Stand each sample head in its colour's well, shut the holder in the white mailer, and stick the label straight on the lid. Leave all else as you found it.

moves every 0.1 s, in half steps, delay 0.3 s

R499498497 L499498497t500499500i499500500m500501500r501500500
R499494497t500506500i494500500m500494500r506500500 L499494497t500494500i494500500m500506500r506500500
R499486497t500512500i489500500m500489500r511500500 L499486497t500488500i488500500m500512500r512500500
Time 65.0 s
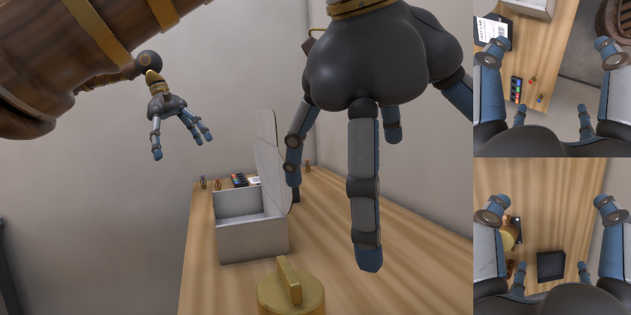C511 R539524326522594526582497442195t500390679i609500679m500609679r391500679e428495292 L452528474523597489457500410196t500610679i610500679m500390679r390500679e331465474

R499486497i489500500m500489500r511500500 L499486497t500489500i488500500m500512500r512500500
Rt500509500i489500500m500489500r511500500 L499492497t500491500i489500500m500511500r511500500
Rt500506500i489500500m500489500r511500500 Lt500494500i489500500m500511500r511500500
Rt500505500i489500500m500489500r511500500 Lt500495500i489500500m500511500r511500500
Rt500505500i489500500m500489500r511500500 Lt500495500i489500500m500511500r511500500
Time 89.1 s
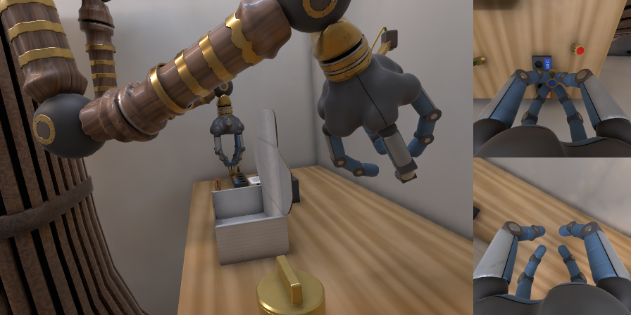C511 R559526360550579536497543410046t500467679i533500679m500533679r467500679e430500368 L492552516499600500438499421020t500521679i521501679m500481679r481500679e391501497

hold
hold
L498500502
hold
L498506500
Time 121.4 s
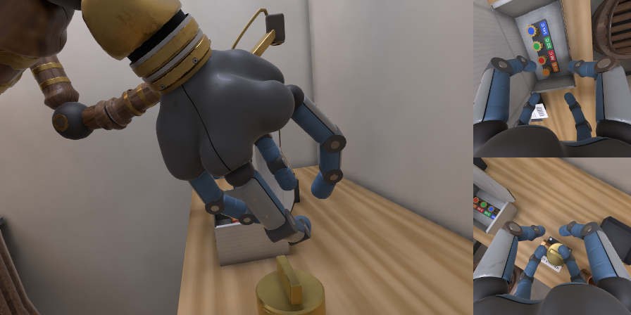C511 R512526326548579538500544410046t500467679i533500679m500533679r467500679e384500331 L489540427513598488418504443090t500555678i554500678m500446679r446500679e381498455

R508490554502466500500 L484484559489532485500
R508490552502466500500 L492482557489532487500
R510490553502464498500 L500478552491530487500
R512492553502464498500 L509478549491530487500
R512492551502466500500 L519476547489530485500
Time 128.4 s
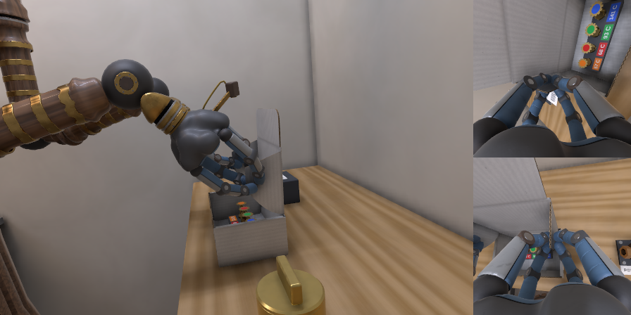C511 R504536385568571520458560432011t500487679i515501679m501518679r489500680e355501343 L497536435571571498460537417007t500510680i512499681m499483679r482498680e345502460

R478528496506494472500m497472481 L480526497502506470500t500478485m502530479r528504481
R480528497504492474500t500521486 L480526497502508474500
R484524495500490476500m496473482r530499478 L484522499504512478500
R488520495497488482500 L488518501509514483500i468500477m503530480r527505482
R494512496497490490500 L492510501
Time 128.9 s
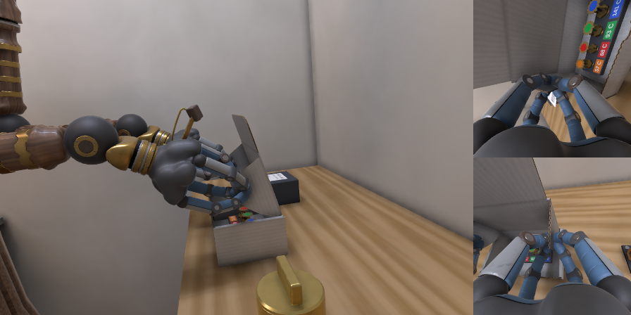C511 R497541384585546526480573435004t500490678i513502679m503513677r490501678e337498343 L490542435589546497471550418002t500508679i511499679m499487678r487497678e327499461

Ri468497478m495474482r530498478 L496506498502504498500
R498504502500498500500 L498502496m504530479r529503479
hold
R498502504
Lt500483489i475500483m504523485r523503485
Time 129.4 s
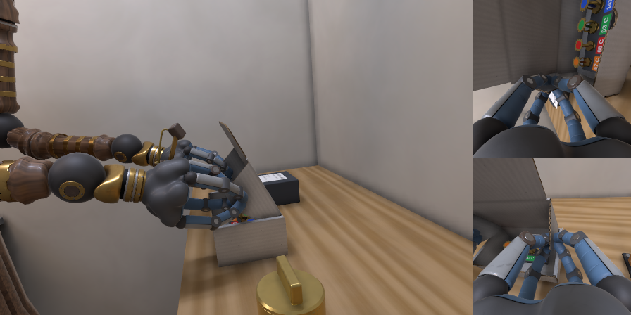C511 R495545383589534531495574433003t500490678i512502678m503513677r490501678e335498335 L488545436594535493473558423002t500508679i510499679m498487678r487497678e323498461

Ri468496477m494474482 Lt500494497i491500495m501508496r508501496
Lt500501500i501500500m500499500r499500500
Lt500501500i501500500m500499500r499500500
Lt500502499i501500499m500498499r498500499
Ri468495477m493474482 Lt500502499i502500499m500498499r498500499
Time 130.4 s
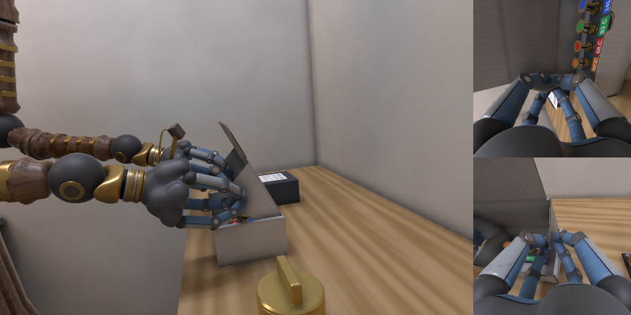C511 R495545383589534531495574433003t500490678i512502679m503513677r490501678e335498335 L488545435593535492472558423010t500513679i514499679m498483678r483496678e323498462

Lm500501501r495501500
L496498500m500506501r504500501
L482488499r509499501
Rt500522485m491475483r530497477 L464476497r508499500
L449464489500500504500e455486517
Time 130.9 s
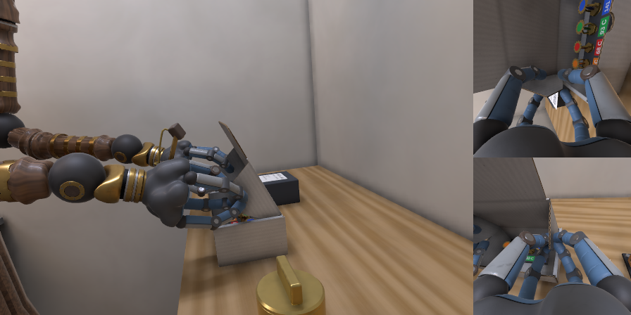C511 R495545383589534531495574433003t500490678i512502678m503513677r490501678e335498335 L488545435593535492472558423045t500530679i529500679m500465678r460501678e323498462

L443454486503500512500r503500500
Ri469494477m490476483 L449448482508498522500
L458444475510498529500
L464442470510498533500
L470442468508498535500
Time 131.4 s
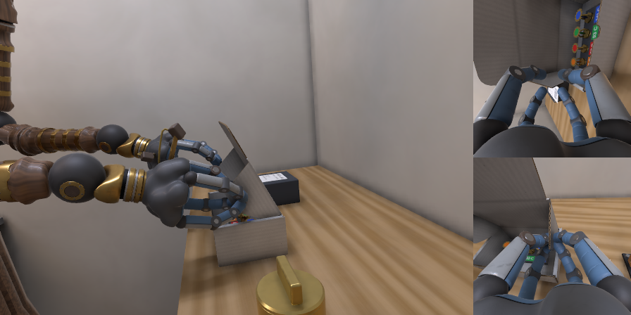C511 R495545383589534531495574433003t500490678i512502678m503513677r490501678e335498335 L480539433592538492470557424040t500530679i529500679m500470679r469500678e314496466

Rt501522485i469494478m489476484r530497478 L484440465508496535500
L499436462506496536500
L521440460502494532500
L541444461502492528500
Rt501522485m488477485 L552446462502490526500
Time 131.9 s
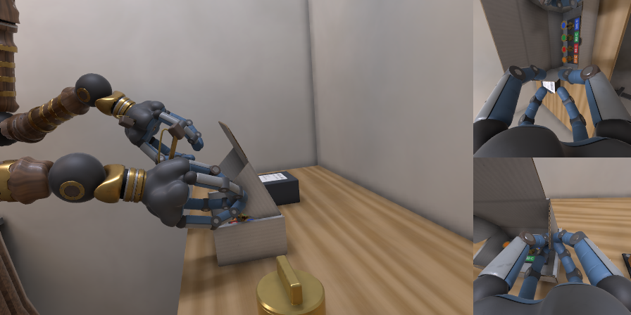C511 R495545383589534531495574433003t500490678i512502678m502513677r490501678e335498335 L468523425576565498454552428040t500530679i529500679m500470679r470500679e321498465

L554446462500490524500
L556446462498490522500
L554464468497492520500
L552488476497494520500
L539512489499496516500
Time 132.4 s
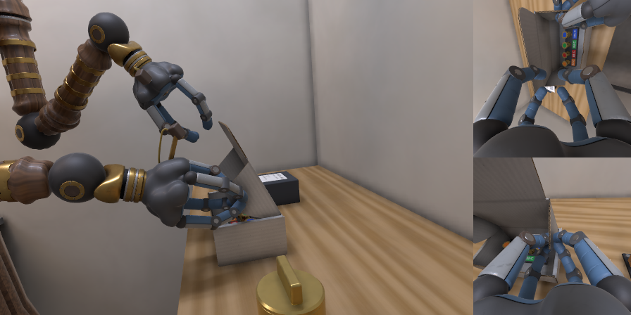C511 R495545383589534531495574433003t500490678i512502678m502513677r490501678e335498335 L478509415556582505448540425040t500530679i529500679m500470679r470500679e358502455

Rt501523485m487478485 L524526500499498510500
L496528502498500506500
L474520500
L462522497498500502500
L458530495498500504500
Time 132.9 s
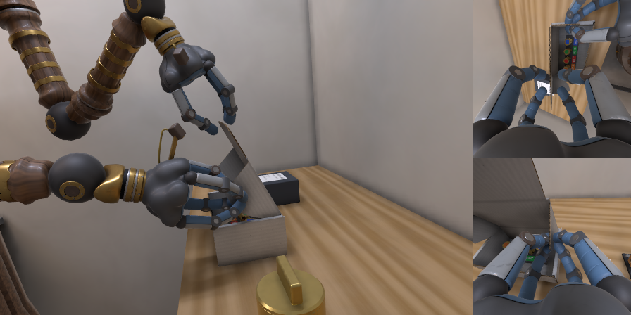C511 R495545383589534531495574433003t500490678i512501678m502513677r491501678e334498335 L490508409542591506446530421040t500530679i529500679m500470679r470500679e382497449

L462538497
Rt501522484i470493478m486478485r531496476 L468546498500500504500
L476546498i499503499m498501499
Rt501522484r530496477 L486544499500500504500
Rt501522485i470493479m485478485r530496478 L490530501i498503499m498502499
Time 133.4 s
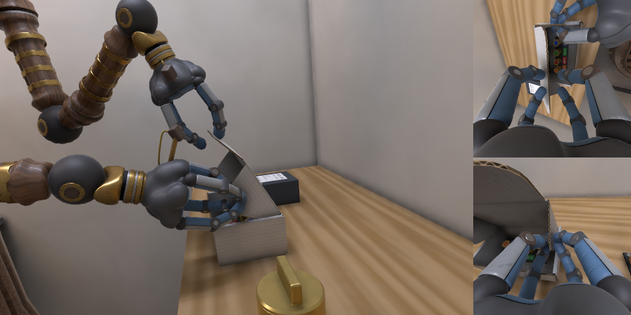C511 R495546383589534531495574433003t500491678i512502678m502514678r490501679e334498335 L482516408540592505445528421041t500530679i531498679m501469679r470500679e373499450

Li498503500m498502499
Li498503500m497502500
Rt501522484i471493479
Rt501519487i475496483m487481488r526496482
Rt500508495i489497494m496492496r511498493 L494500500i497504499
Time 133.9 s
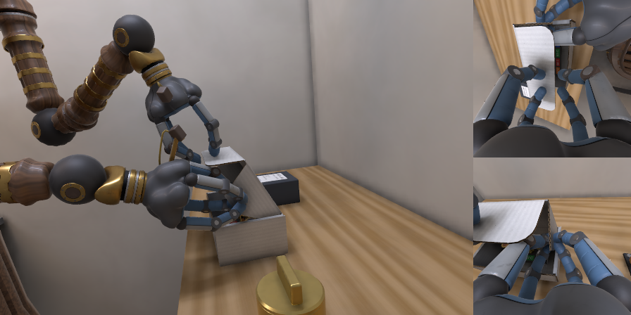C511 R495545383589534532496574433003t500491678i512502678m502514678r490501678e335498334 L478524408538592506445527421041t500530679i531499679m501469679r470500679e369500451

Rt500499500i501500500m500501500r499500500 L492494501
Rt500499500m500501500r499500500 L490488501498498502500
R496498500t500499500i501500500m500502500r498500500 L492486501i498502500
R482496499t500498499i501499499m499502499r498500499 L494492502500498500500i499501500
R466490496t500496499i503499499m499504499r496500499 L496498502
R455484481496496504500t500488500i510498499m498511500r489499500 L494498502500498500500i500499500m501500500
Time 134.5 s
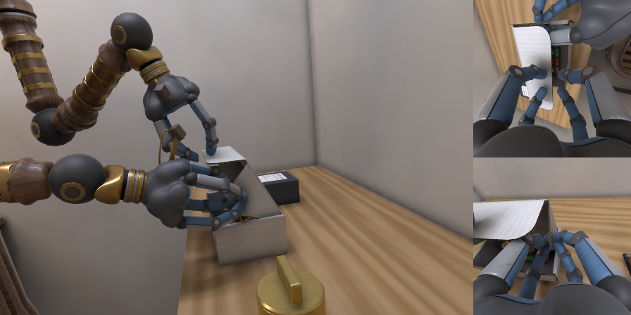C511 R495545383589534532495574433007t500489679i514502679m503515678r489501679e335498334 L477522408537593505445526421040t500530679i529502678m499471679r470500679e369500451

R455482463492490507500t500483500i518498499m497519500r484499500 Lm501499500
R476486446487484511500t500485500i514498500m498514501r486499501e491492453 L496500500m501499500
R502490436483480515500t500492500i508499501m499506501e518502465 L496502500502498500500i499499500
R522492436481478519500t500498501m500498501 L492506501500498502500
R528492442479478521500 L488512499
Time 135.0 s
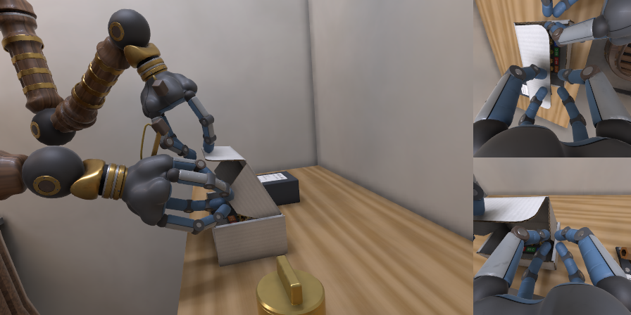C511 R487542378586538534496572431029t500477678i522501678m501525678r480501678e327495329 L476521408537593505447526420039t500530679i529502679m500471679r470500679e368500451

R539490457480484523500i499500500 L484516499500500502500i499500500
R552490476482490527500t500501500 L480518501500500502500
R566492495482498529500 L482518501500500502500
R575494513482504529500 L484518501500500502500
R580494523482506529500 L486518499500500502500
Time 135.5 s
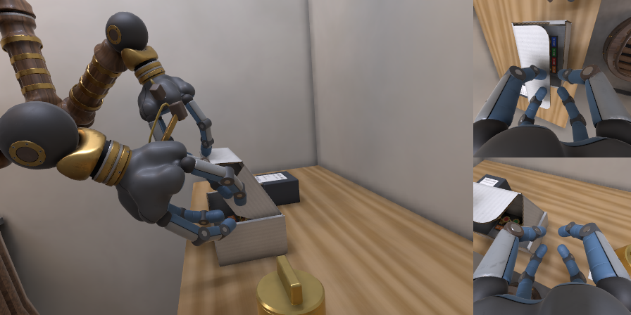C511 R492541363570559540498558419041t500470679i530500679m500530679r471500679e339498324 L474523407536593506447526419040t500530679i529500679m500470679r470500679e367501452

R580492525484508529500 L486518499500500502500
R576492525484508529500 L486518499500500502500i501500500
R574492527484506527500 L486518501500500502500
R574494531486506527500e636466549 L486516501500500502500i501499500
R571498539488506531500e637456543 L488516499500500502500i501499500
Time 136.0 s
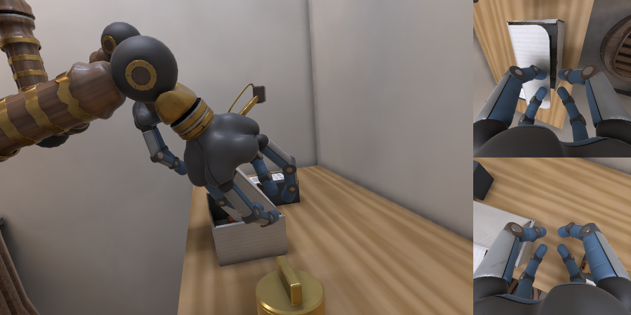C511 R512540365551581529483543411040t500470679i530500679m500530679r471500679e373502339 L470528407535594506447525419040t500530679i529500679m500470679r470500679e363501453

R562504550490506531500e631448537 L488518499498500502500
R541514571498502530500 L488520501498500502500
R522522585506500530500 L488520501500500502500
R502526592512500527500 L488520499500500502500
R490528593516500523500 L488520499500500502500
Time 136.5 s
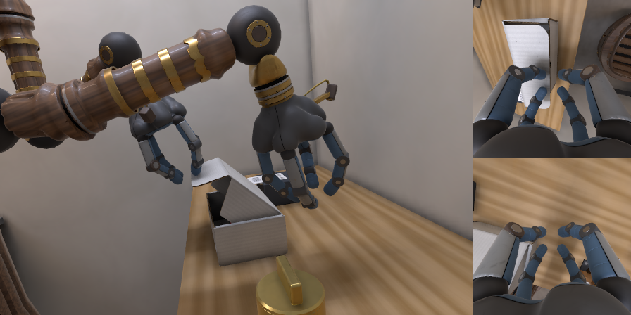C511 R532541375527595517468525409040t500470679i530500679m500530679r471500679e410492352 L467533406533594505446523419040t500530679i530500679m500470679r470500679e359502454

R486532593518498523500 L490520499500500502500
R486532591518498523500 L492518499
R484532585515498519500 L494510500498500502500i500500501
R481532573513500515500
R475528546509500509500 L498500500500500500500
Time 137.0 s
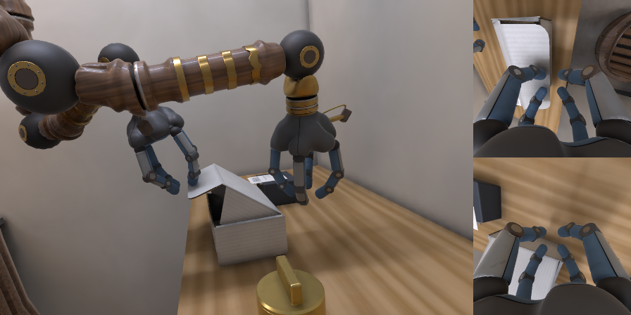C511 R532550400501596527462525411040t500470679i530500679m500530679r471500679e429479362 L464539406531595506446523419040t500530679i530500678m500471678r470500679e357502454

R475522518
R482512503 L498500500
Li501500500
hold
hold
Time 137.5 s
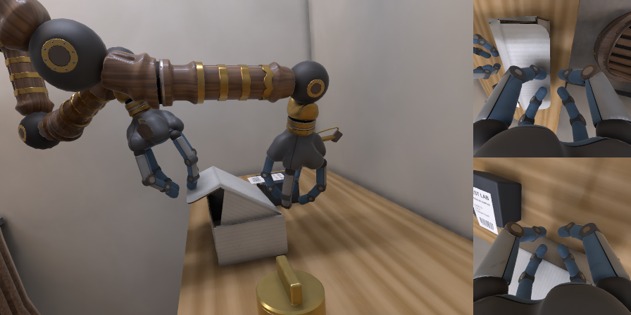C511 R527558416488593535459528413040t500470679i530500679m500530679r471500679e435473367 L464540406531595505446522419040t500530679i529500679m500470679r470500679e356502455

Li502500501
Li502499501
R500498498
hold
hold
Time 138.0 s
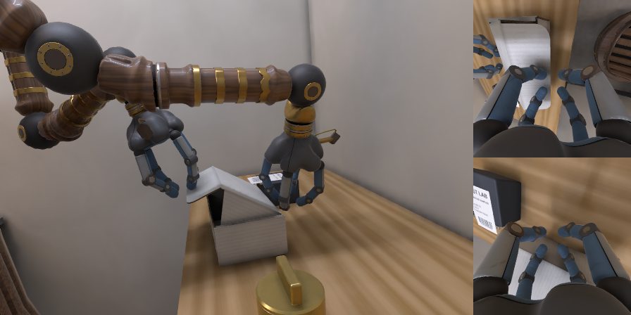C511 R527559416489593536459529413040t500470679i530500679m500530679r471500679e434473367 L464540406531595505446522419039t500530679i529501678m500471678r470500679e356502455

R494496498 L502502500501500492500i501499501r501500500
R488496497 L506502502503500486500t500496500i496499500m500504500r505500500
R486498497 L508502503503500482500
R488500499 L508502503503500482500t500496500i496499500r505500500
R492500499 L510506503503500484500t500496501i496499501m501504501r505500500
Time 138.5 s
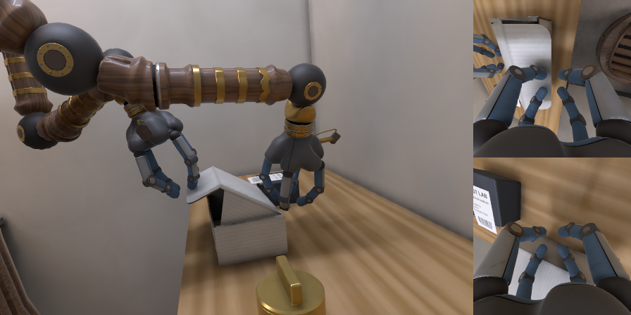C511 R526558416489593536459529413040t500470679i530500679m500530679r471500679e434474367 L464541406534594506446524419039t500530679i529501678m499471678r471500679e355502455

L514508503503500482500t500496500m501503501
L514510503504500478500t500494497i492499496m501508496r510500495
L510510501506500472500t500487492i482499489m501518489r521500488
Rr499500500 L512510501506500468500t500500501i501500501m500500501r502499499
R496498500m499501500r498501500 L514512503506502466500t500501501i503500502m500497502r501499499
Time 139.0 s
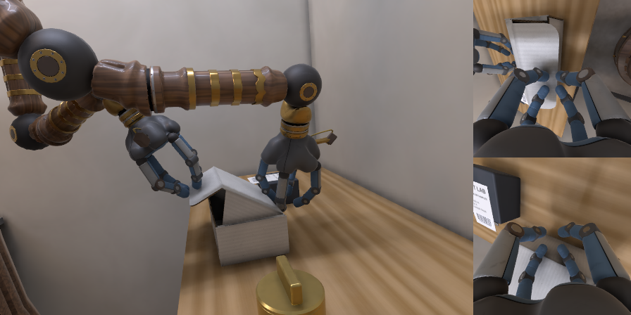C511 R524559415489593536459529413040t500470679i530500679m500530679r471500679e432476367 L468541407549587508452535420026t500523679i522501679m499478679r476501680e349502457

L522512502504502472500t500500501i500500501m500500501r505499498
R496498500500502500500r497501501 L528512504503500480500t500491495i489500495m501510495r515499492
Rm498501501 L532512506501500492500t500503501i508500504m501493504r497499502
R496498500m497501501 L530510506498500504500t500506503i512500506m500489506r493498503
R496484500 L518504503498500506500i512499506m501488506r489498505
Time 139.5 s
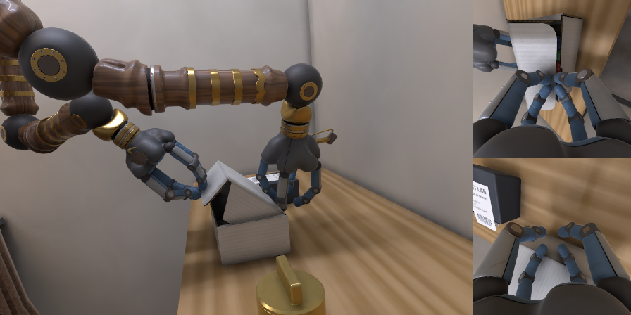C511 R525558415489593536459529413039t500470679i530500679m501529678r472500678e432475367 L474544408570570512463551422013t500518676i514500674m499486674r482501677e340501460

R496466500m497501500r497501501 Li509500505m500491505r495499503
R494446500m498501500r499500500 Li507500504m500493504r499500501
R488432501502502502500m499501500r501500500
R472434500508508503500m501500500 Lr501500499
R454444499513514507500 Lm500497501
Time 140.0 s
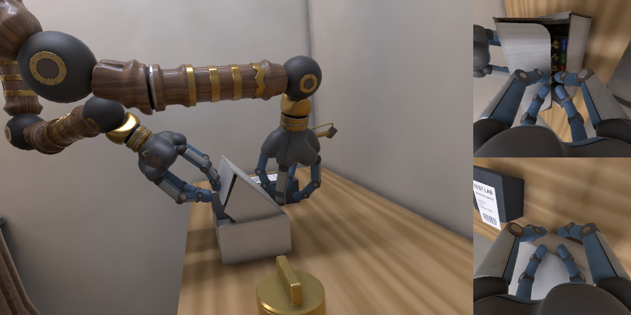C511 R524553415489593536459529414040t500470679i530500679m499530679r469501679e431476367 L479546409570571512463550422023t500522678i521500678m500479678r477500680e343502459

R444456500515516509500
R444464502515516509500 Li503501500m500498500
R454474501511514509500 Li502501500
R468484502509510507500 Lm500499500
R482492501
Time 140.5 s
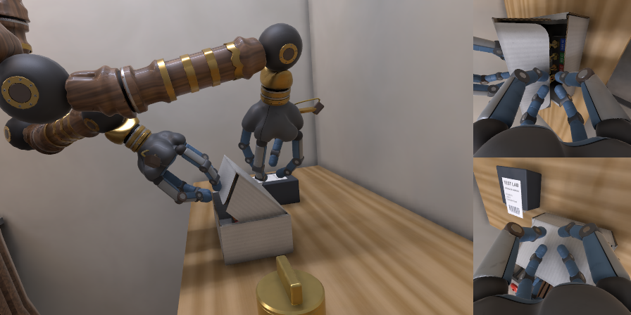C511 R514538416490589545448535422040t500470679i530500679m499530679r470500679e420484365 L479546409570571512462550422026t500522679i523500680m500477680r478500679e343502459

Lm500499500
Li501500500
Lm501500500
R496500500m499502501 L498500500t500504500i504499501m501496500r497500500
R494510500 L498510500t500508500i510499501m501491500r492500500
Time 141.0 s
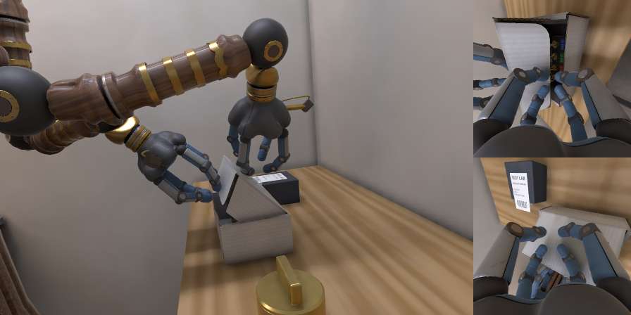C511 R509534416490586550443536426038t500470679i530500679m501528678r470500679e413488364 L479546409570571512462550422025t500522679i523501679m500477679r478500679e343502459

R490520499m499503501 L498520500i511499501m501489500
R484522497 L498526500500502502500i512499501m501489501
R478522498m500504501 L500526500
R476522496 L500526500i508499502
R478522496m500505501 L496522500498500502500m501496502
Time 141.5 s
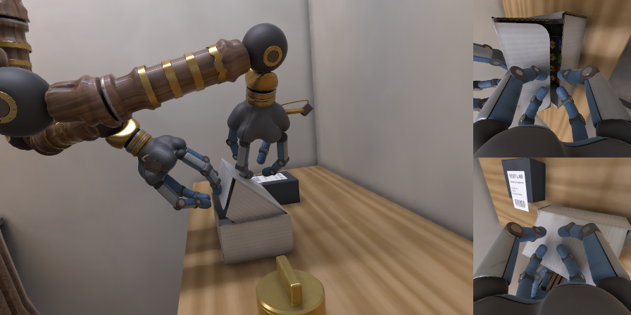C511 R507537416489586550443536426038t500470679i530500679m499528678r470500679e413488364 L479549409570571512462550422039t500529679i528501678m500471678r472500679e343502459

R480522497m499507502 L482504501i505498502
R480524497502502500500m499508503 L470486502i503498502
R480526497m498509503 L456474507498498498500m501499501
R482526497m498510504 L453466519496496496500i500498501m501500501
R486526499m498510504 L467472546489490493500i496500499m500504500
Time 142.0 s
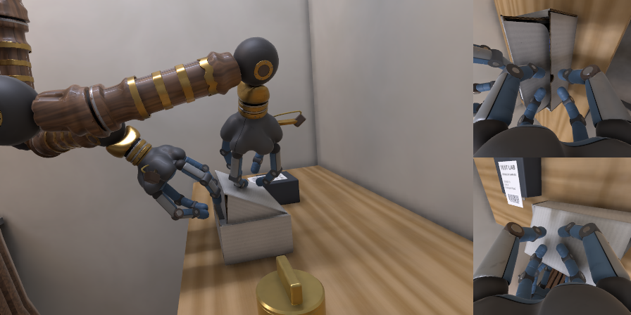C511 R503542415490586550443536426035t500470679i530500679m501525677r470500679e408491362 L476554409568572511461549422044t500530679i534501679m500467679r470500679e342502459

R488526499m498510504 L487478573481484487500i495501499m499504499
R492524499m498509503 L500484586477482486500
R496522500 L506486588477482486500i497501499
R496516500 L510484588477480484500m500501500
R496508498m501506503 L510486586477480484500
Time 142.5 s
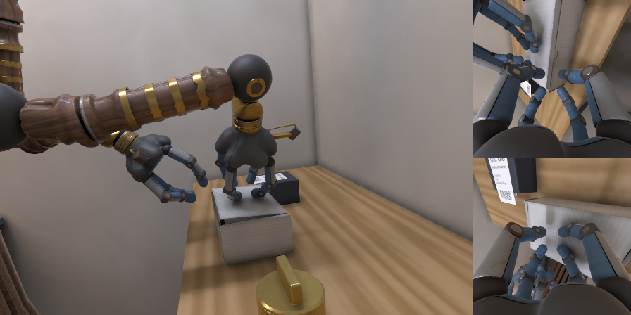C511 R500549415490586551442536427040t500470679i530500679m499530679r470500679e405493360 L469547421572569509471542414042t500530679i532499679m500469679r470500679e327499463

R496494500i502501501 L510490586479482485500
R498478498m503507503 L518494581479482485500
R511464481502504500500m502505502 L531506574477482486500
R525460460504506500500m501497499 L545518565477480484500
R536470443508508501500m500494498 L556532554479480485500e541512489
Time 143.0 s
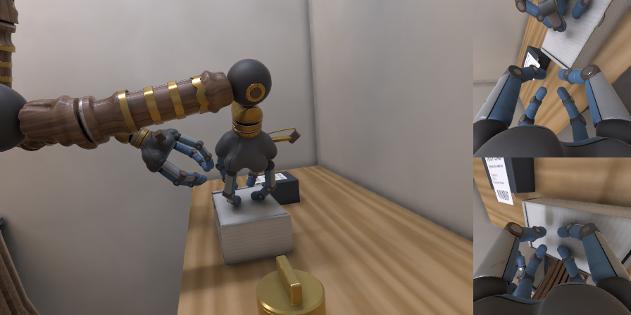C511 R500550415490586551442536427044t500470679i529500678m499534681r470500679e404493360 L472543445580560508492523403040t500530679i530500679m500470679r470500679e316496465

R545480433510512501500 L563540544481484487500
R545488433510512501500m500496498 L560542530487488491500
R538490439508510501500 L547542519492492495500
R529490454506508500500 L535536508
R518492471504506500500 L522526502
